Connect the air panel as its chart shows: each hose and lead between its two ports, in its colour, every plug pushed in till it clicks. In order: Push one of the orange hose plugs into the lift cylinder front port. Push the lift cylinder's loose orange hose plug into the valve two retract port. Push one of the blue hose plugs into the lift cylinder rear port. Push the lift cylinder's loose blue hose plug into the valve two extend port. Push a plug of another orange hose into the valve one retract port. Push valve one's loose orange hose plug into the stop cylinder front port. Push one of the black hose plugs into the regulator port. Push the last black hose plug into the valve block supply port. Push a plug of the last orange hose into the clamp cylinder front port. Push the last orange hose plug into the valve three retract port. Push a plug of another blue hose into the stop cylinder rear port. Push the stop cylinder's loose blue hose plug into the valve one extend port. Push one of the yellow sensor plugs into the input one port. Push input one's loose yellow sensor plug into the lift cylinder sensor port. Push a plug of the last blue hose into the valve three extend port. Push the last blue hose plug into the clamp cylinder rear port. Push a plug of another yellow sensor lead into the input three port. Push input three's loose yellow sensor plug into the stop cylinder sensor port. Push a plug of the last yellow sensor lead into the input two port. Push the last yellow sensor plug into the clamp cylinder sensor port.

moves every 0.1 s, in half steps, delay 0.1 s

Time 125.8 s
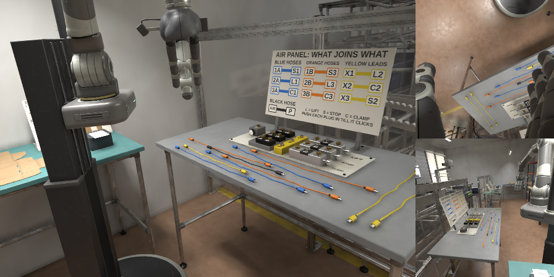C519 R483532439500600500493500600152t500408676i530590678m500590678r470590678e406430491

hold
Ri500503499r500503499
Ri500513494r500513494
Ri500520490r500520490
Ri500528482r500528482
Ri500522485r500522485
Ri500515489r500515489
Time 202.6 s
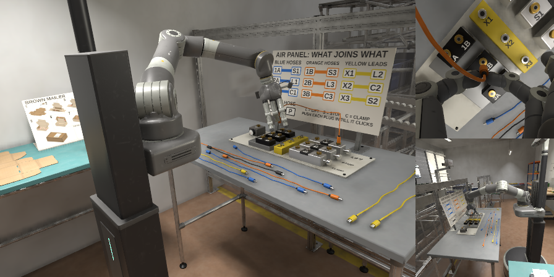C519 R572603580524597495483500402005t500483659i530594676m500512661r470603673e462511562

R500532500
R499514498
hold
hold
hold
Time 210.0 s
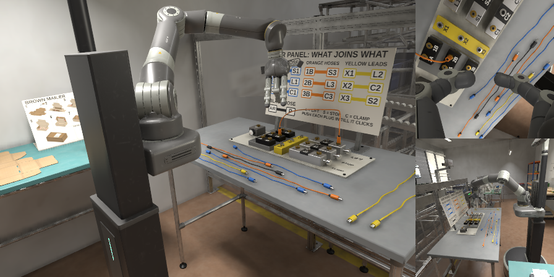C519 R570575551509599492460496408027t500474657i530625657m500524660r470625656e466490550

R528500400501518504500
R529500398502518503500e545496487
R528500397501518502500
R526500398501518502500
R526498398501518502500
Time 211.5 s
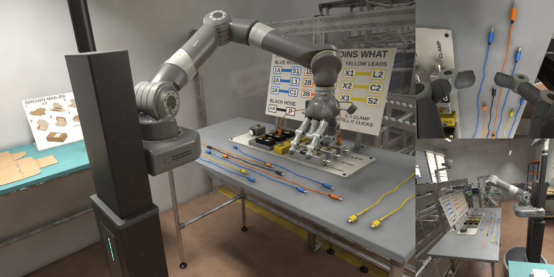C519 R587603483499600498421497439027t500474657i530625657m500524660r470625656e511500536

R508568471502510499500
R506546481
R502524489499502498500
R499508496
hold
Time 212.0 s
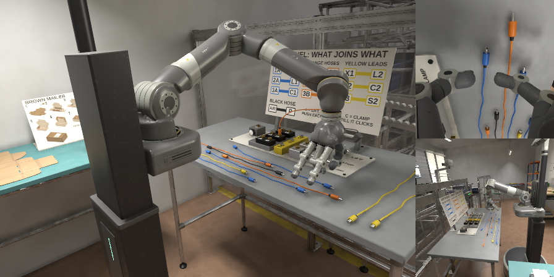C519 R589619476498600499416498445027t500474657i530625657m500524660r470625656e520508533

R500500500500500500500
hold
R500510500t500498500m500502500
R498528501500502500500
R497546500m500501500
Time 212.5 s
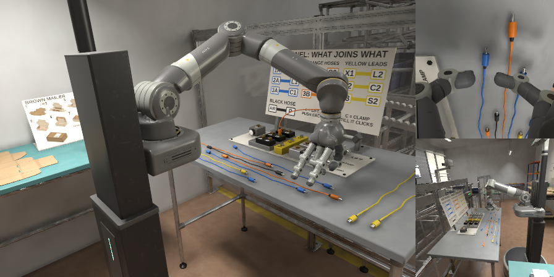C519 R589620476499600499416498445027t500474657i530625657m500524660r470625656e521509533

R497556500
R499550498e514534505
R499536498
R500518500
hold
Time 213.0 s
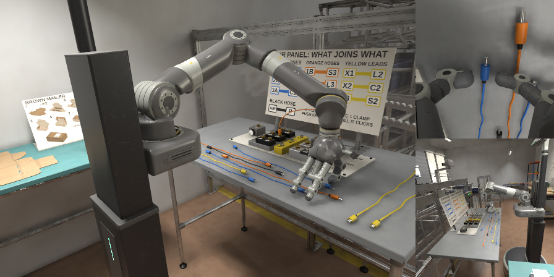C519 R589633476498600499416498446030t500472657i530625657m500526660r470625656e524517534

hold
R500500500500502500500t500505500m500496500
Rm500495500
Rt500505500m500495500
Rt500503500m500495500
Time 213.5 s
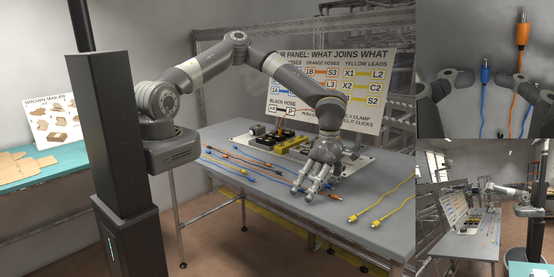C519 R589634476498600499415498447024t500475657i530625657m500523660r470625656e524517534

Rt500503500m500495500
Rm500495500
Rt500503500m500495500
Rt500504500m500495500
Rt500504500m500495500
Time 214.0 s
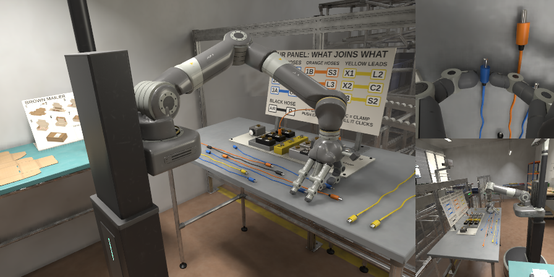C519 R589634476498600499415498447014t500479658i530625657m500516660r470625656e524517534

Rt500504500m500498500
Rt500502498i500499501m500494497r500498502
Rt500509494i500494505m500483489r500493506
Rt500515490i500493506m500474482r500493506
Rt500517489i500493506m500473480r500492506
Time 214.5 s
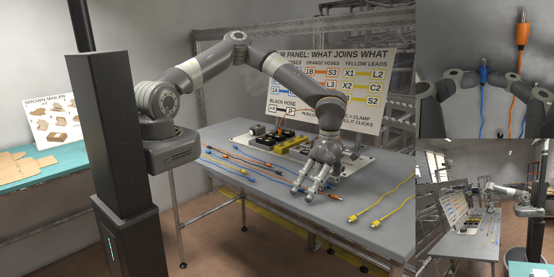C519 R589634476498600499415498447007t500482657i530623658m500512660r470623658e524517534

Rt500518489i500492506m500473481r500492506
Rt500518490i500492506m500473482r500492506
R501500502i500492506r500492505
Ri500492505r500492505
Ri500492505r500492505
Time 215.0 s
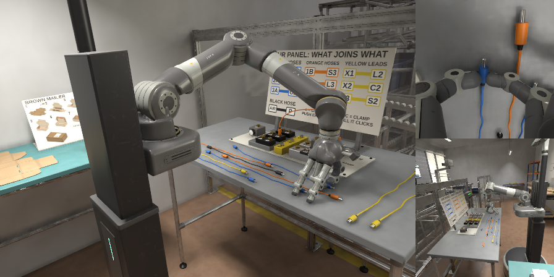C519 R588633476498600499415497447005t500483657i530615665m500511659r470614665e524517534

R501500502i500492505m500472481r500492505
R500484500502498499500i500492505r500492505
R498466497502496499500
R490442483503488500500i500492505r500492505
R479430466504478502500i500492505r500492504
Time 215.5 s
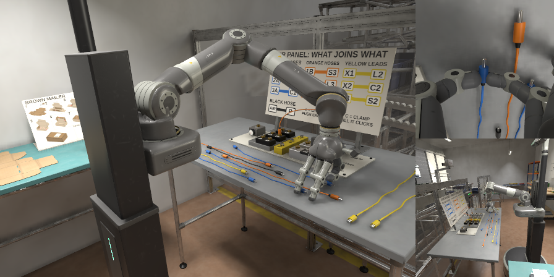C519 R588630476498600499416497446005t500483657i530606671m500511659r470606670e523515533

R467442445505470504500i500493504r500491504
R456462431506464505500
R449480421508462507500e521484462
R445492413506462508500
R444498412504462509500
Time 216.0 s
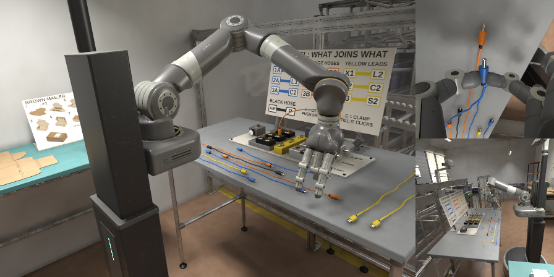C519 R578616460494600503436498423005t500483657i530598675m500511659r470596675e524504526

R448496417503462508500
R455494436503462508500
R467490465503462508500
R491484514503462508500
R511480559502462509500e475498536
